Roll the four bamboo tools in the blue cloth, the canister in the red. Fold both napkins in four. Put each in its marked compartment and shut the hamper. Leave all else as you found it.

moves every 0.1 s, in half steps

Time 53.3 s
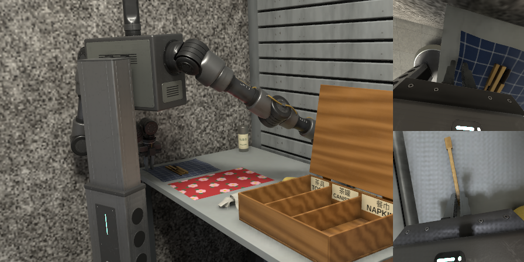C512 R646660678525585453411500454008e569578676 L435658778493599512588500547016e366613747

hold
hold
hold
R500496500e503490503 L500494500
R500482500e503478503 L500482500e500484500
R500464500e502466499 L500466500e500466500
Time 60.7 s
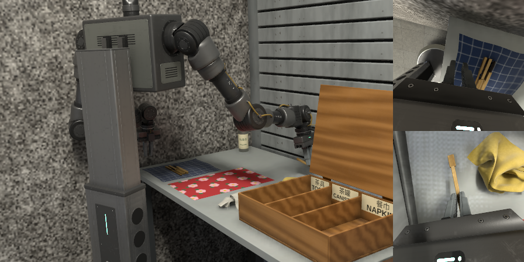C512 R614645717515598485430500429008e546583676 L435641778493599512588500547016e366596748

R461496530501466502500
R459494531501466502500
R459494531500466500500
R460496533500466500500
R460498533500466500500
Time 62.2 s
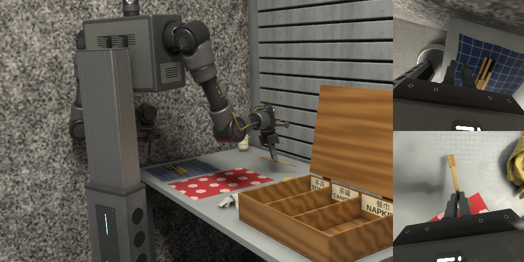C512 R580643737521598503515500401008e526593675 L435641778493599512588500547016e366596748

R451502518500466500500
R449502518500466500500
R449502518500466500500
R451502518500466500500
R451502518498466501500
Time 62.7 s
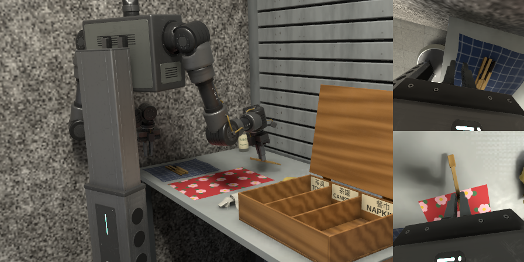C512 R566644742519598510547500412008e519595674 L435641778493599512588500547016e366596748

R451502518498466501500
R449502518500466500500
R449502518500466500500
R449502518501466502500
R450502516501466502500
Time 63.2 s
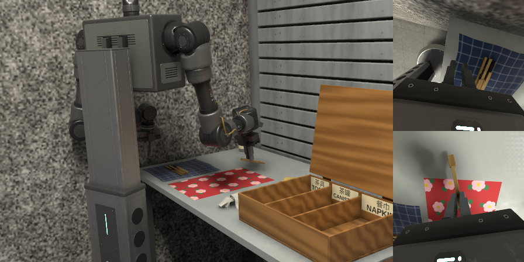C512 R553644747514598515572500430008e513596676 L435641778493599512588500547016e366596748

R450502516500466500500
R449502518500468500500
R451502518500468500500
R448502517500466500500
R448500517500466500500
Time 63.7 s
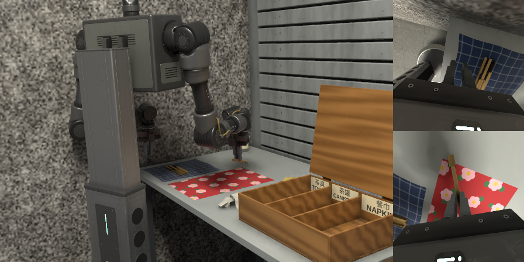C512 R540645751510598519589500455008e507597677 L435641778493599512588500547016e366596748

R449502518501466502500
R451502518500466500500
R446502517500466500500
R446502517500466500500
R436502520501466502500
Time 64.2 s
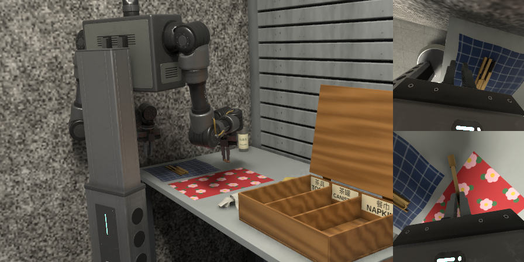C512 R526645756504598521599500484008e502597680 L435641778493599512588500547016e366596748

R427504524500466500500
R416506527500466500500
R409506527500466500500
R406506529499466503500
R404506530501466502500
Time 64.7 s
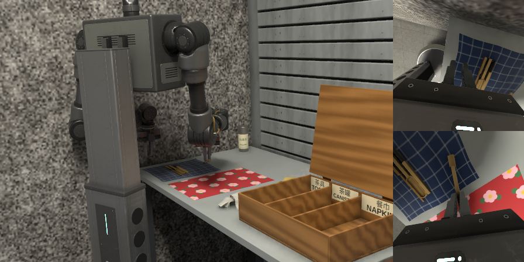C512 R503647763497598520599500515008e500596683 L435641778493599512588500547016e366596748

R404508530500466500500
R403508528500466500500
R406508529501468502500
R408510530501470502500
R418518528500476500500
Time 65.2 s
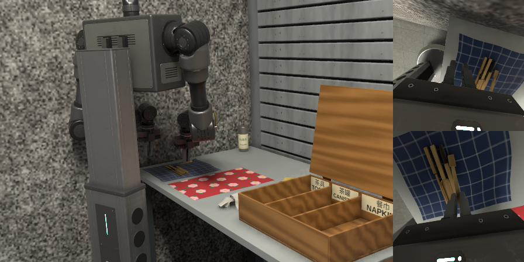C512 R481649770492598519591500540008e501594691 L435641778493599512588500547016e366596748

R434526525500484500500
R456530520501492502500
R475526513
R490516507
R496506502
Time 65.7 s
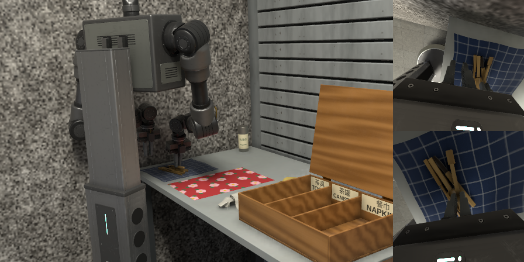C512 R470655774490598519588500547008e503591698 L435641778493599512588500547016e366596748

hold
hold
hold
R505496502
R513492505499498498500
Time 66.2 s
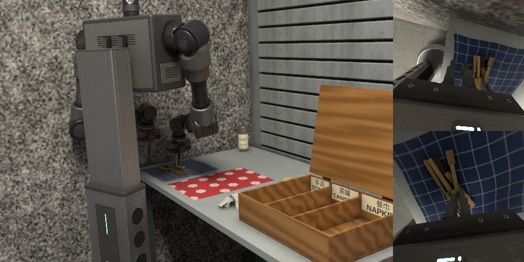C512 R471655774490598518588500547008e503591698 L435641778493599512588500547016e366596748

R521492513
R527496516
R529500516
R529502516
R525508513
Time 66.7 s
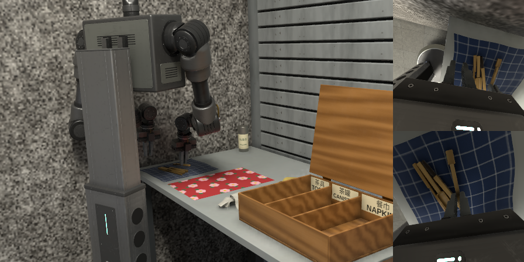C512 R477654778490598518588500548008e505589701 L435641778493599512588500547016e366596748

R522516510
R511522506
R505524502
R502522499
R500514500
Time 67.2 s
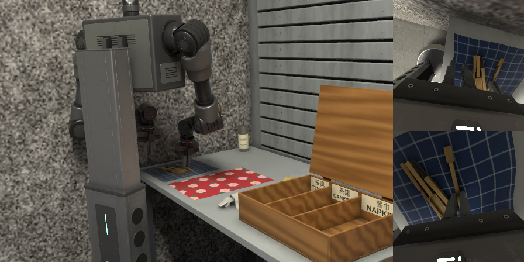C512 R480659779490598519588500548008e508588702 L435641778493599512588500547016e366596748

R500508500
hold
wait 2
R499500498500500500510
hold
R500500500
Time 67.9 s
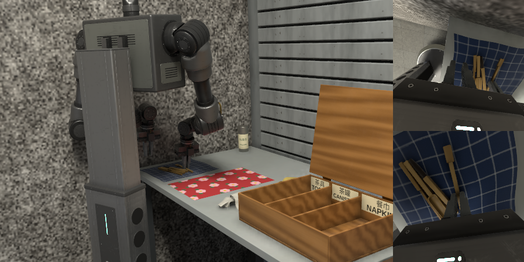C512 R480660779490598519588500548010e508588702 L435641778493599512588500547016e366596748

hold
hold
hold
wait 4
R500488500
R500476500
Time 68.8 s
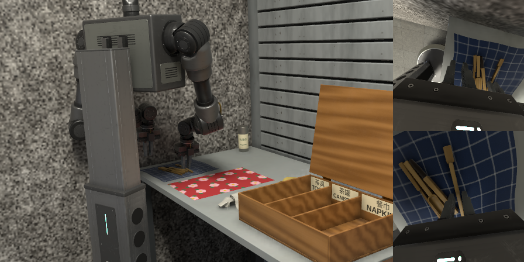C512 R480659779490598519588500548018e508588702 L435641778493599512588500547016e366596748

R499472498
R499474498
R500484500
hold
hold
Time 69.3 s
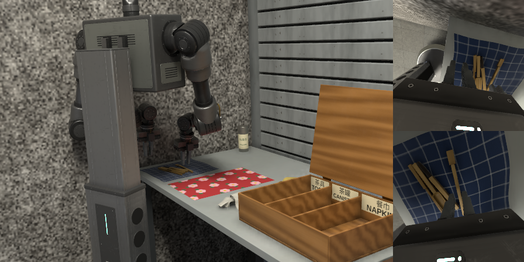C512 R479654779490598519588500548018e506589701 L435641778493599512588500547016e366596748

Re506494508
Re515488515
Re528482523
Re538476531
R502500499497500499540e534476531
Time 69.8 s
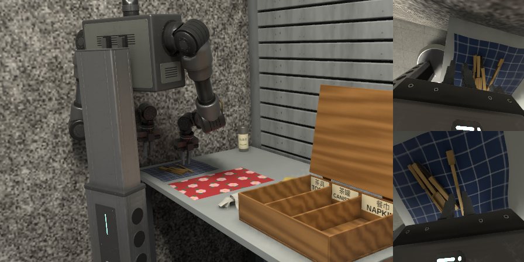C512 R480654780491598519588499548018e510586704 L435641778493599512588500547016e366596748

R494500496497500499540e518482525
R493498494495500498540
R484500489492500497540
R481500487491500495540
R478500486491500495540
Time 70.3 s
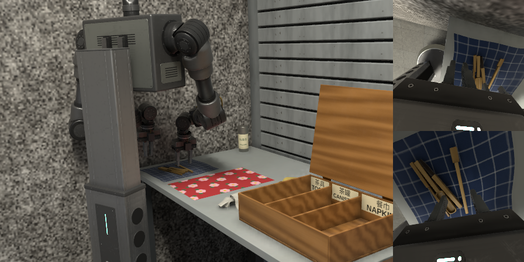C512 R477654778492599515588500548054e510584709 L435641778493599512588500547016e366596748

R481502487491500495540e481494517
R482500488491500495528e484492518
R487500490492500497500
R490500491495500498500
R492500492495500498500e493494510
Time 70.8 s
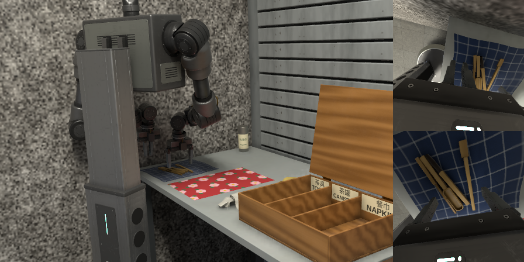C512 R473655775496600507588500548104e505583712 L435641778493599512588500547016e366596748

Re498494510
hold
hold
hold
R498512501
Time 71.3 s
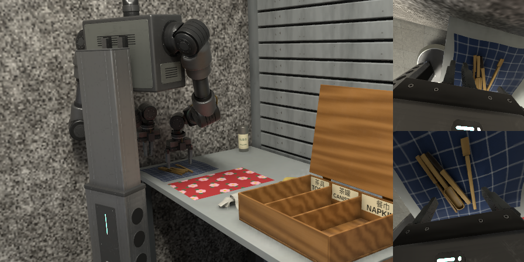C512 R472655774497600506588500548104e505582713 L435641778493599512588500547016e366596748

R498522501
R499528503
R499526503
R498518501
R500506500
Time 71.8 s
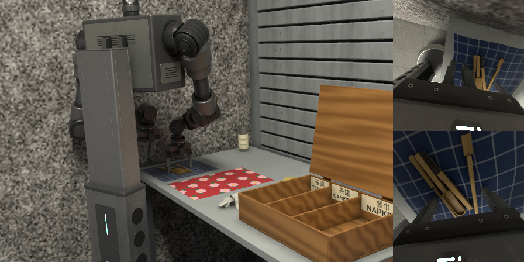C512 R472661775497600505588500548104e505581714 L435641778493599512588500547016e366596748

hold
hold
hold
R500500500502500499497
hold
R499500498500500500500
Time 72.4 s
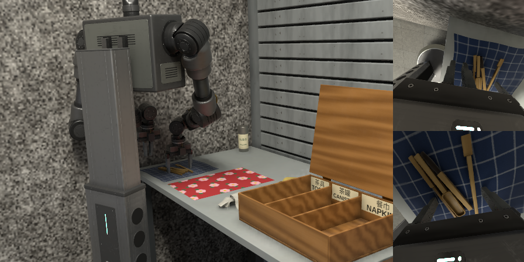C512 R472661775497600507588499548101e506582713 L435641778493599512588500547016e366596748

R500500500500500500497
R500500500
R500500500500500500497
hold
R500500500500500500497
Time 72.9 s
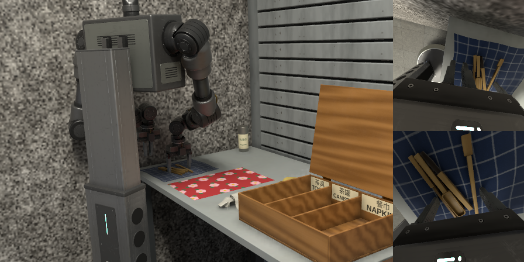C512 R472661775497600506588500548095e506582713 L435641778493599512588500547016e366596748

hold
R500500500500500500497
hold
R500500500500500500497
hold
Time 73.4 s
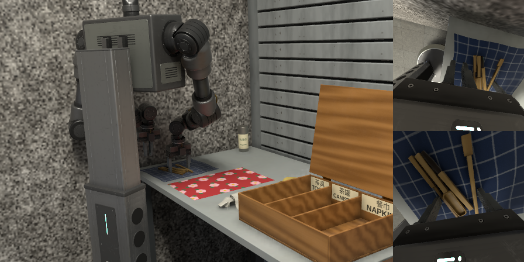C512 R472661775497600506588500548086e505582713 L435641778493599512588500547016e366596748

R500498500500500500497
hold
R500500500500500500497
hold
R500500500500500500497
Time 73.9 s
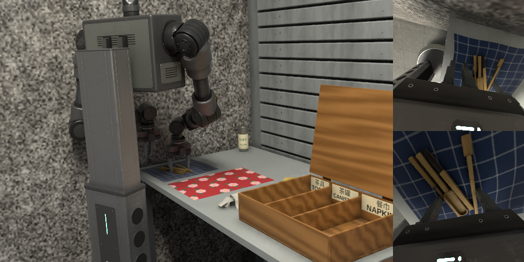C512 R472661775497600506588500548080e505582713 L435641778493599512588500547016e366596748

hold
R500500500500500500497
hold
R499500498500500500497
hold
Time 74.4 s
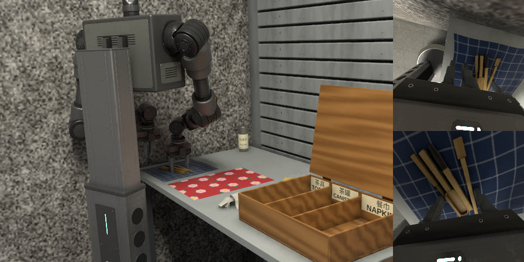C512 R472661775497600506588500548071e505582713 L435641778493599512588500547016e366596748

R502500499500500500497
hold
R500500500500500500497
hold
R500500500500500500497
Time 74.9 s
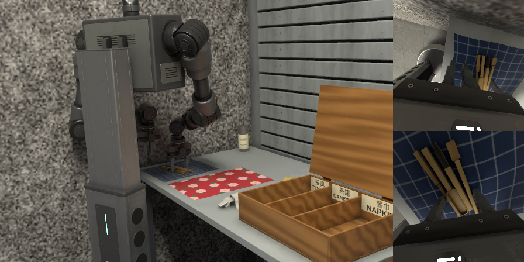C512 R472661775497600506588500548065e505582713 L435641778493599512588500547016e366596748

hold
R500500500500500500497
hold
R500500500500500500497
hold
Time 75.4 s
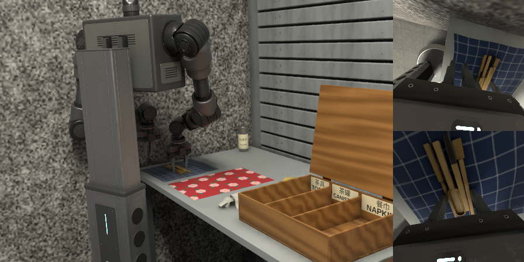C512 R472661775497600506588500548056e505582713 L435641778493599512588500547016e366596748

R500498500500500500497
hold
hold
hold
hold
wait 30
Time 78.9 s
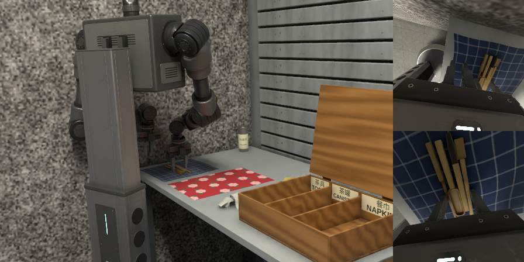C512 R472661775497600506588500548055e505582713 L435641778493599512588500547016e366596748

hold
hold
hold
hold
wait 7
R500500500500500500497
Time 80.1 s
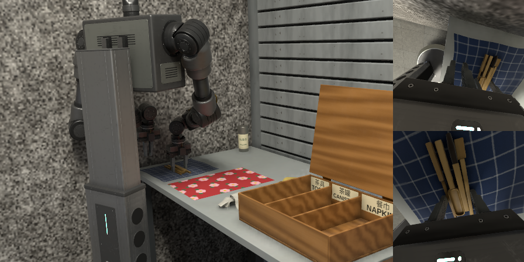C512 R472661775497600506588500548054e505582713 L435641778493599512588500547016e366596748

hold
hold
R500500500500500500510
hold
R499498498
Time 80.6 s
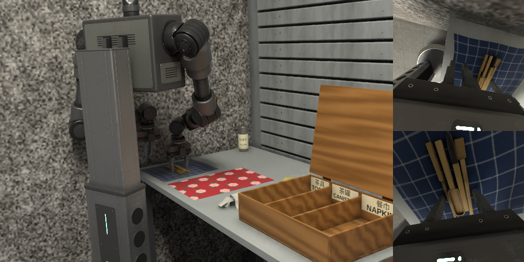C512 R472661775497600506588500548064e505582714 L435641778493599512588500547016e366596748

hold
hold
hold
R502486499
R504472498
R503464497
